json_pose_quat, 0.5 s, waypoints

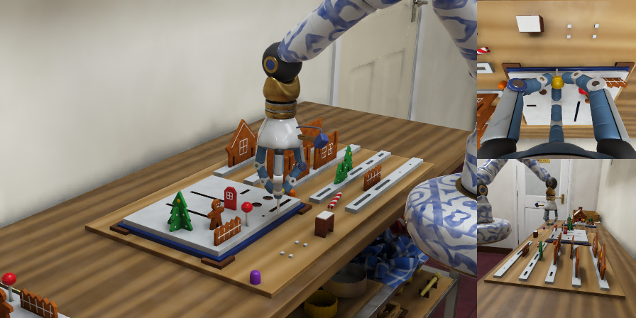R 476 37 883, -1 1 -100, 81 59 0, 17, tips 0 -15 146, 16 9 146, -13 7 146. Camera 314 1274 1397, 18 -92 -34, -98 -20 1
{"arm": {"position": [0.476, 0.037, 0.883], "rotation": [0.005, -0.454, -0.891, -0.001], "gripper": 0.017, "thumb": [0.000, -0.015, 0.146], "index": [0.016, 0.009, 0.146], "middle": [-0.013, 0.007, 0.146]}}

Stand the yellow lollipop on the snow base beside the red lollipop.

{"arm": {"position": [0.494, 0.028, 0.881], "rotation": [0.004, -0.452, -0.892, -0.008], "gripper": 0.001, "thumb": [0.001, -0.002, 0.140], "index": [-0.002, -0.004, 0.135], "middle": [0.002, -0.001, 0.137]}}
